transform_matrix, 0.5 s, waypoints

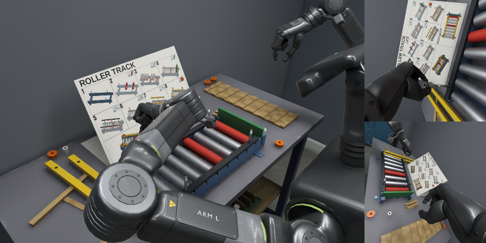R 447 -349 283, 11 14 -98, 63 75 18, 9, tips 15 30 124, 16 64 126, 6 43 74, -10 40 66, -21 39 60. L 564 170 160, 37 40 -84, -85 50 -14, 3, tips 15 -35 124, 16 -61 125, 7 -45 63, -11 -43 55, -22 -42 51. Base. Camera 1 607 693, 57 -60 -56, -72 -70 2
right matrix: -0.766 0.633 0.113 0.447 0.643 0.753 0.137 -0.349 0.002 0.177 -0.984 0.283; gripper: 0.009; thumb: 0.015 0.030 0.124; index: 0.016 0.064 0.126; middle: 0.006 0.043 0.074; ring: -0.010 0.040 0.066; little: -0.021 0.039 0.060
left matrix: -0.364 -0.855 0.370 0.564 -0.768 0.500 0.400 0.170 -0.527 -0.139 -0.838 0.160; gripper: 0.003; thumb: 0.015 -0.035 0.124; index: 0.016 -0.061 0.125; middle: 0.007 -0.045 0.063; ring: -0.011 -0.043 0.055; little: -0.022 -0.042 0.051
base: 0.000 0.000 0.000

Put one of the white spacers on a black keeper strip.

right matrix: -0.766 0.633 0.113 0.447 0.643 0.753 0.136 -0.349 0.001 0.177 -0.984 0.283; little: -0.021 0.039 0.059
left matrix: -0.368 -0.856 0.364 0.557 -0.764 0.501 0.406 0.167 -0.529 -0.129 -0.839 0.148; gripper: 0.000; thumb: 0.016 -0.046 0.120; index: 0.018 -0.051 0.121; little: -0.021 -0.041 0.051
